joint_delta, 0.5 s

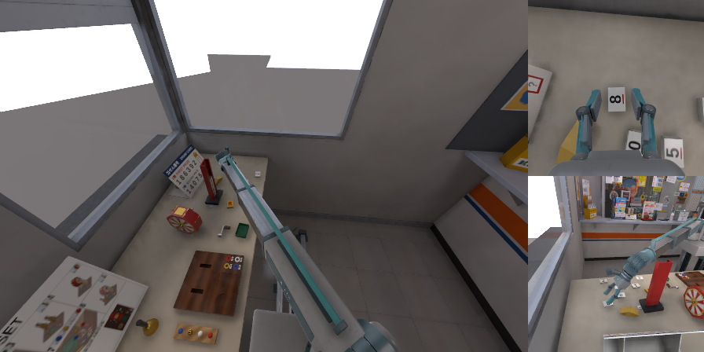R joints -33 84 227 215 -18 -51 -149, 937 511 821, 59 9 -80, 16 -99 0, 49. Torso joints 601. Camera 37 179 1597, 73 8 -68, 11 -99 0

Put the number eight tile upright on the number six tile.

R500475502502493524511500
